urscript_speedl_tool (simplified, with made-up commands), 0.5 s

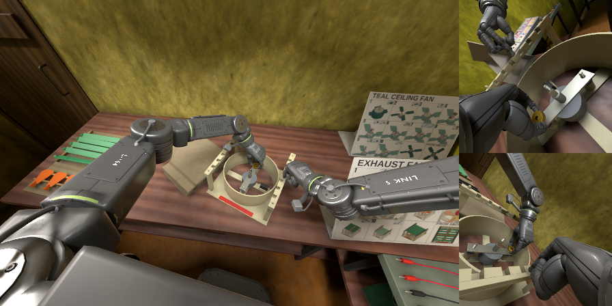R 191 468 302, -10 94 34, -24 -35 91, 0, tips 18 37 68, 14 41 105, 5 37 63, -9 34 55, -19 32 50. L 109 550 412, 7 100 6, -83 3 56, 11, tips 13 -23 104, 13 -56 105, 5 -38 53, -9 -36 47, -18 -35 43. Base. Head 14 49. Camera 1415, 0 75 66, 100 0 0

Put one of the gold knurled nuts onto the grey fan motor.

right: speedl(in_tool([-0.001, 0.000, 0.000, 0.00, 0.00, 0.00]), a=5)
right: rq_move(255)
right: set_thumb([0.000, 0.000, 0.000])
right: set_index([0.000, 0.003, 0.002])
right: set_middle([0.000, 0.000, 0.000])
right: set_ring([0.000, 0.000, 0.000])
right: set_little([0.000, 0.000, 0.000])
left: speedl(in_tool([-0.001, 0.000, -0.001, -0.01, 0.00, 0.02]), a=5)
left: rq_move(195)
left: set_thumb([0.000, 0.019, 0.003])
left: set_index([-0.002, -0.015, 0.002])
left: set_middle([0.000, 0.000, 0.000])
left: set_ring([0.000, 0.000, 0.000])
left: set_little([0.000, 0.000, 0.000])
set_base([0.000, 0.000, 0.000])
set_head([0.00, 0.00])
